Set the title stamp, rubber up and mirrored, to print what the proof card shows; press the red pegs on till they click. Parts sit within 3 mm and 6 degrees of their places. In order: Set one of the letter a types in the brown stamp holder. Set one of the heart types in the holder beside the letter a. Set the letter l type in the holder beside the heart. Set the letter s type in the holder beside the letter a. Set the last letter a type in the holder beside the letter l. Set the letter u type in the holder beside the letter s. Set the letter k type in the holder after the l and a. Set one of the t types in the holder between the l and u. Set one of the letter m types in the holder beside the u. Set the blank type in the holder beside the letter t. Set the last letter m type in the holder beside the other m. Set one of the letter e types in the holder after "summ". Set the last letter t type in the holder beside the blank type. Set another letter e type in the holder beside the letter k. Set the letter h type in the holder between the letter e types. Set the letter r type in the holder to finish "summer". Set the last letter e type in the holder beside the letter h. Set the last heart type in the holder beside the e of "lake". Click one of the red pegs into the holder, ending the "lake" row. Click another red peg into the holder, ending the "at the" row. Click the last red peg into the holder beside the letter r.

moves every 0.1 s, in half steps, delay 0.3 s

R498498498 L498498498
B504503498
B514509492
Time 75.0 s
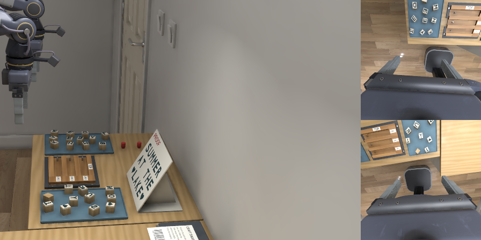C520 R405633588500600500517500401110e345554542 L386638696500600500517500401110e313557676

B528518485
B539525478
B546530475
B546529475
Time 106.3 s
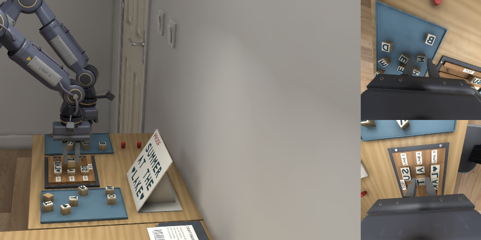C520 R428689639500600500403500477023e375578614 L431691690500600500545500411033e382572690

R498522498 L498508496
R498526496 L498516498500498500500
R500524496 L500520498
R500518492 L500520498
R500512490500500500510 L498516498500500498467
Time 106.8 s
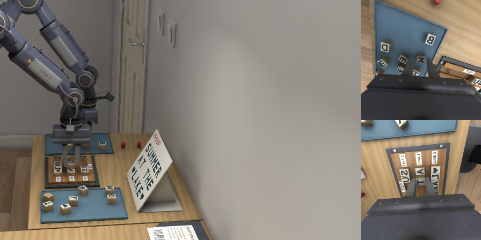C520 R428692638500600500403500477023e376579615 L431693690499600500545500411033e383572690

hold
hold
hold
hold
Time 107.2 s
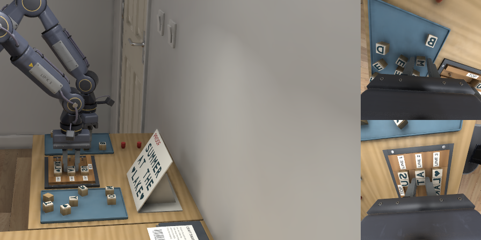C520 R428696638500600500403500476023e378581616 L432697690500600500546500411030e385574690

hold
R498496500 L498494498
R498480498 L498476498
R498464496500498498500 L498456498
R496458486500482498500 L498450498
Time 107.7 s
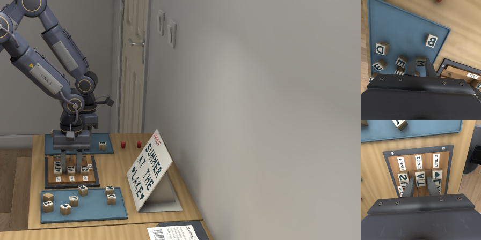C520 R429696637500600500403500477033e378581616 L432697690500600500546500411023e385575691

R493464472500460500500 L498458496500498500500
R489478452500430502500 L502472482500486500500
R487490436500406500500 L505484464500472502500
R487498430500396500500 L507492442500452502500
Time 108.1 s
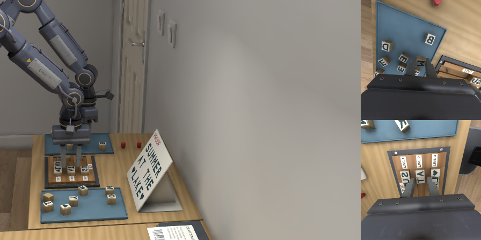C520 R428690636501600500404500472033e376578613 L431690690500600500546500411023e381571690

R485498428500390500500 L507496424500436500500e515496450
R485498428500390500500 L508498412500426498500
R483498428500392500500 L508498412500426500500
R483500428500392500500 L510498414500426500500
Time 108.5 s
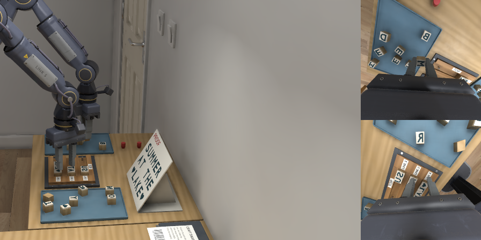C520 R426688625500600500437500423033e379571600 L432686683499600500562500421023e381569685

R485500428500392500500 L510500414500426500500
R485506430500394500500 L508504414500426500500
R485512434498398500500 L508508418500428500500
R487518444498414500500 L507512432500440498500
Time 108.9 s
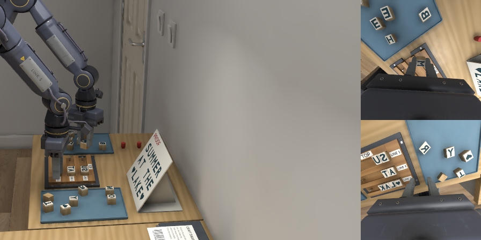C520 R423688610501600500511500401033e384566583 L435686666500600500593500464023e384568672

R491516458500436500500 L505514450500456498500
R494510478500466500500 L502510474500476498500
R496504494500488500500
hold
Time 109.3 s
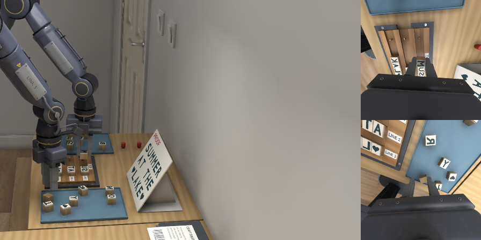C520 R421690596500600500573500432033e387566568 L437688649500600500599500512023e386570656

hold
R498498500
hold
hold
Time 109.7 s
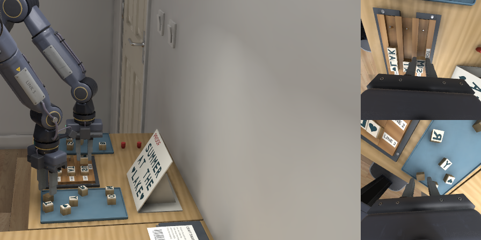C520 R420692594500600501583500444033e389567565 L437689646501600500597499523023e386571652

R500498502 L498500500
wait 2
L498498500500498502500
hold
R498502500 L498504500500500500500
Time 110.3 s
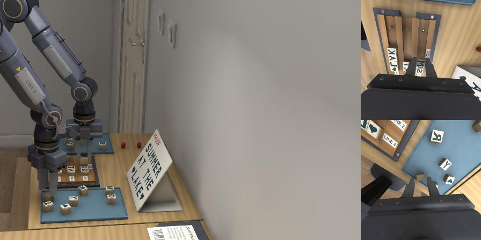C520 R420691594500600501583500444033e389567565 L437689646501600500597499523023e387571653

R498506500 L498516500
R498512500 L498524498
R498516500 L500524496
R498520500 L500520494
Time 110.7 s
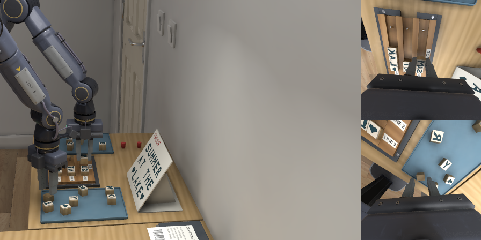C520 R420692594500600501583500444033e389567566 L437690646500600500597500523023e387571652

R498518500 L500514494
R498514500500500500467 L500508494500500500510
hold
hold
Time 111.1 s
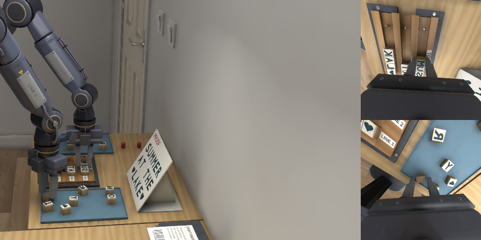C520 R420695594500600501583500444033e391568567 L437695645500600500597500523023e390574651

hold
hold
L498498500
R498486500 L498488502
